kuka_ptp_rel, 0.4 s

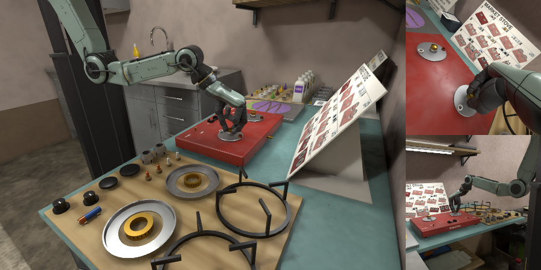R joints -56 13 88 4 -65 -7, 385 509 85, 0 0 -100, 47 89 0, 8, tips 17 40 148, 31 66 150, 7 69 151, -14 52 67. Torso joints 755. Base. Camera 1005 258 373, -88 21 -43, 26 97 -4

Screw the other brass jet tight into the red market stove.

PTP_REL {A1 -5.97, A2 0.08, A3 -0.17, A4 -18.43, A5 -3.01, A6 30.98}
GRIP(0.0)
SET_thumb({thumb_x 1.1, thumb_y 0.5, thumb_z 0.2})
